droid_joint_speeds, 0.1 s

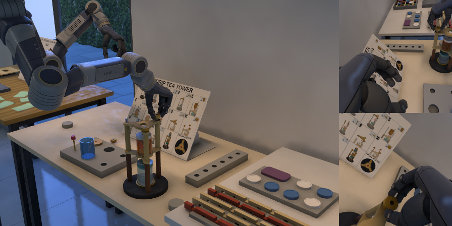R joints 65 56 -90 89 60 -51 -3, 531 -233 270, 0 5 -100, 90 44 2, 19, tips 16 30 124, 24 65 125, 6 62 125, -10 43 56, -22 41 51. L joints 26 32 -14 98 53 -107 -13, 463 158 396, -24 -35 -91, -82 58 0, 32, tips 15 -24 124, 24 -70 125, 6 -70 125, -10 -40 66, -21 -39 60. Torso joints 736. Base. Camera 130 -1524 772, 31 89 -35, 94 -33 -2

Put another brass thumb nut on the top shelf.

[0.00, -0.15, 0.02, 0.19, -0.71, -0.17, 0.84, 0.96, 0.000, 0.000, 0.000, 0.000, 0.000, 0.000, 0.000, 0.000, 0.000, 0.000, 0.000, 0.000, 0.000, 0.000, 0.000, 0.00, 0.00, 0.00, 0.00, 0.00, 0.00, 0.00, 0.67, 0.000, 0.000, 0.000, 0.000, 0.000, 0.000, 0.000, 0.000, 0.000, 0.000, 0.000, 0.000, 0.000, 0.000, 0.000, 0.000, 0.000, 0.000, 0.00]
